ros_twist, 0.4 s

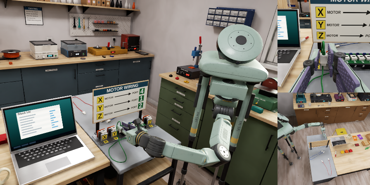R 655 -495 149, -55 -82 -17, -83 56 0, 17. Base. Camera 1481 -187 704, -89 -26 -38, -31 95 9

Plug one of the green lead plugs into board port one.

twist: {linear: {x: -0.199, y: -0.076, z: -0.069}, angular: {x: 0.00, y: -0.01, z: -0.02}}
gripper: {position: 0.000}
cmd_vel: {linear: {x: 0.000, y: 0.000}, angular: {z: 0.000}}
